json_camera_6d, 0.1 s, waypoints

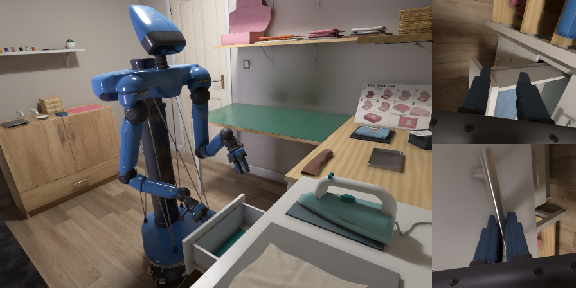R -18 407 1245, 68 66 -33, -36 69 63, 12. L 154 148 1389, 43 90 0, 63 -30 -72, 36. Base. Camera 1380, -6 -93 -36
{"right": {"position": [-0.018, 0.407, 1.245], "rotation": [-0.644, 0.306, -0.701, -0.359, 0.689, 0.630], "gripper": 0.012}, "left": {"position": [0.154, 0.148, 1.389], "rotation": [0.645, -0.311, 0.698, 0.629, -0.301, -0.716], "gripper": 0.036}, "base": [0.000, 0.000, 0.000]}

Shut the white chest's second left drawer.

{"right": {"position": [-0.002, 0.411, 1.232], "rotation": [-0.644, 0.308, -0.700, -0.357, 0.688, 0.631], "gripper": 0.000}, "left": {"position": [0.154, 0.147, 1.388], "rotation": [0.646, -0.308, 0.699, 0.633, -0.296, -0.715], "gripper": 0.036}, "base": [-0.001, 0.001, 0.000]}
